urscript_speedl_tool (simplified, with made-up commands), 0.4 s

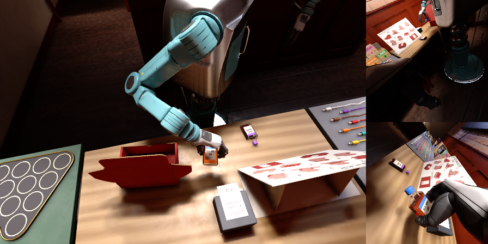R 64 671 322, 6 99 -11, 99 -7 -10, 50, tips 15 14 124, 21 78 125, 4 79 125. L 569 694 1044, -25 97 8, 29 0 96, 72, tips 15 -3 125, 21 -90 126, 4 -90 126. Base. Camera 808, -5 82 57, 100 6 0

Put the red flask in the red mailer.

right: speedl(in_tool([0.000, 0.000, 0.000, 0.00, 0.00, 0.00]), a=5)
right: rq_move(161)
right: set_thumb([0.000, 0.000, 0.000])
right: set_index([0.000, 0.000, 0.000])
right: set_middle([0.000, 0.000, 0.000])
left: speedl(in_tool([0.000, 0.000, 0.000, 0.00, 0.00, 0.00]), a=5)
left: rq_move(64)
left: set_thumb([0.000, 0.000, 0.000])
left: set_index([0.000, 0.000, 0.000])
left: set_middle([0.000, 0.000, 0.000])
set_base([-0.008, 0.008, -0.581])
